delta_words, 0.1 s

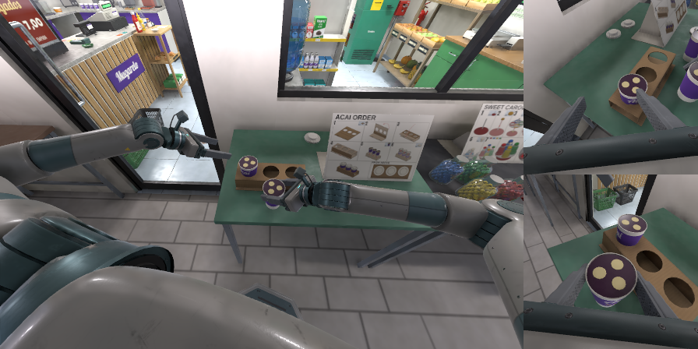R 41 552 378, -57 64 51, 67 0 74, 83. L -164 475 525, 61 64 47, 62 -1 -79, 97. Base. Head 21 50. Camera 671, 0 77 64, 100 0 0

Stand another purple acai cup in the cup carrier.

R left 1 up 36 away 42 tipaway 0 close 8 L near 1 B500500500
